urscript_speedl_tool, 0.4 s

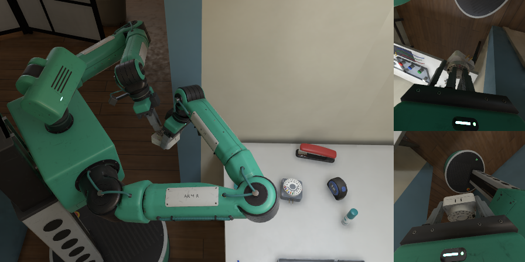R -94 1015 690, -32 94 -8, -54 -25 -80, 74. L -140 974 718, 33 90 -29, 4 29 96, 14. Camera 1214, 0 82 58, 100 1 0

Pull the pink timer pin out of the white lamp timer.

speedl(in_tool([0.000, 0.000, 0.000, 0.00, 0.00, 0.00]), a=5) # right
rq_move(106) # right
speedl(in_tool([0.005, 0.001, 0.021, 0.00, 0.00, 0.00]), a=5) # left
rq_move(222) # left
